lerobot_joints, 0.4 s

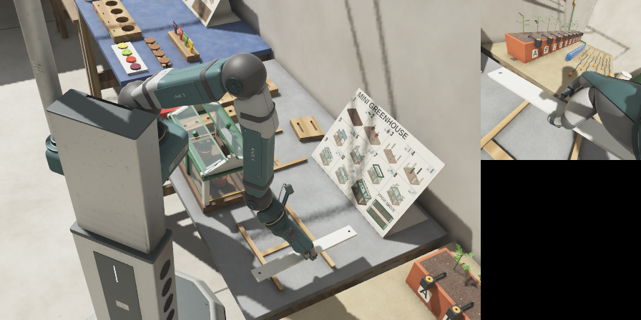R joints 94 52 124 -40 36, 59 -500 99, 34 -22 -91, -52 -85 2, 21, tips 15 21 124, 16 69 125, 6 45 62. Torso joints 768. Base. Camera -817 -612 1233, 69 26 -68, 39 -92 5
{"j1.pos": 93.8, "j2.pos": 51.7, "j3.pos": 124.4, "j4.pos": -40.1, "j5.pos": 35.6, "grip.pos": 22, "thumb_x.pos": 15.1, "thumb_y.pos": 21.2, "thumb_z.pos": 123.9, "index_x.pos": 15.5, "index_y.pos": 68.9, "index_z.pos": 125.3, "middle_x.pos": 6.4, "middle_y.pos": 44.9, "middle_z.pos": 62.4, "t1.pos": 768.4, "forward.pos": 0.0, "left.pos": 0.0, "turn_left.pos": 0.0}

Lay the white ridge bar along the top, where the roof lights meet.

{"j1.pos": 88.0, "j2.pos": 46.9, "j3.pos": 130.5, "j4.pos": -41.3, "j5.pos": 35.4, "grip.pos": 6, "thumb_x.pos": 16.9, "thumb_y.pos": 36.9, "thumb_z.pos": 120.3, "index_x.pos": 17.4, "index_y.pos": 53.2, "index_z.pos": 121.3, "middle_x.pos": 6.4, "middle_y.pos": 45.0, "middle_z.pos": 62.3, "t1.pos": 768.5, "forward.pos": 0.3, "left.pos": 0.0, "turn_left.pos": 0.0}
